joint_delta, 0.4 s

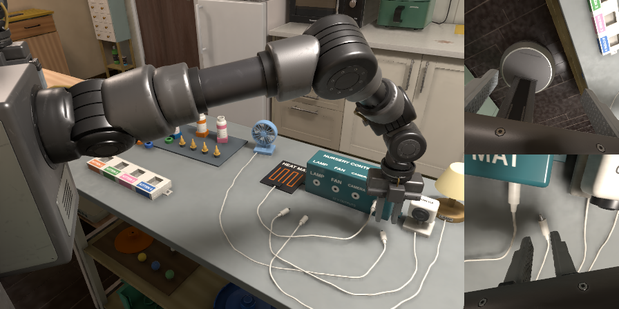R joints 39 109 -102 69 -34 32 -84, 54 -835 69, 0 1 -100, -50 -86 -1, 24. L joints 140 -6 -105 103 -56 44 -154, 383 -55 366, 0 0 -100, 0 -100 0, 110. Torso joints 737. Base. Camera -495 -328 665, 83 -21 -52, -27 -96 -5

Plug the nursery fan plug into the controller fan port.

R501505485509517493485500 B500500500
